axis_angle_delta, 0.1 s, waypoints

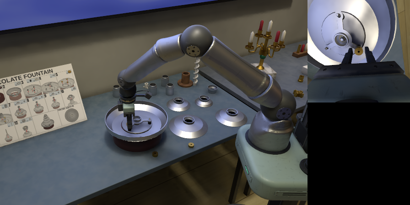R 586 -168 118, -1 0 -100, -13 99 0, 38. Base. Camera 476 828 874, 0 -84 -54, -100 -1 1

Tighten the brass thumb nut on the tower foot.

position: 0.1 0.0 0.1; rotation: 0.00 0.00 1.00 15.3
base: 0.0 0.0 0.0
